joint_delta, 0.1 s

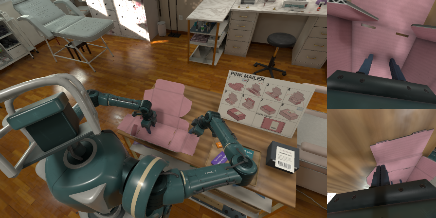R joints 71 53 -87 89 107 -62 -64, 483 -199 41, -2 51 -86, -100 -1 2, 1. L joints 76 22 -96 95 76 -80 -14, 428 47 15, 0 0 -100, 100 2 0, 47. Torso joints 428. Base. Camera -60 -378 897, 56 36 -74, 43 -89 -10

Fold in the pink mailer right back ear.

R461426559303604455335499 L491498493495489511501499 B500500500
